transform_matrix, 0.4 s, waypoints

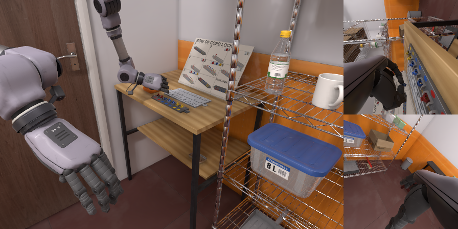R 167 -270 969, 0 0 -100, 100 0 0, 96, tips 15 -12 123, 26 105 124, 5 106 125, -16 106 122, -40 102 103. L 20 492 863, 42 74 -52, -90 40 -16, 0, tips 16 -36 108, 21 -53 110, 5 -44 66, -12 -41 60, -27 -39 53. Base. Camera 424 -503 1273, -32 83 -45, 94 35 -1
right matrix: 0.001 1.000 -0.001 0.167 1.000 -0.001 0.001 -0.270 0.001 -0.001 -1.000 0.969; gripper: 0.096; thumb: 0.015 -0.012 0.123; index: 0.026 0.105 0.124; middle: 0.005 0.106 0.125; ring: -0.016 0.106 0.122; little: -0.040 0.102 0.103
left matrix: -0.093 -0.901 0.425 0.020 -0.539 0.404 0.739 0.492 -0.837 -0.160 -0.523 0.863; gripper: 0.000; thumb: 0.016 -0.036 0.108; index: 0.021 -0.053 0.110; middle: 0.005 -0.044 0.066; ring: -0.012 -0.041 0.060; little: -0.027 -0.039 0.053
base: 0.000 0.000 0.000

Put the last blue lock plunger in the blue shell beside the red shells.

right matrix: 0.000 1.000 0.003 0.167 1.000 -0.001 0.007 -0.271 0.007 0.003 -1.000 0.969
left matrix: -0.115 -0.894 0.433 0.016 -0.519 0.426 0.742 0.493 -0.847 -0.139 -0.513 0.862; thumb: 0.017 -0.040 0.106; index: 0.021 -0.049 0.108; ring: -0.011 -0.041 0.059
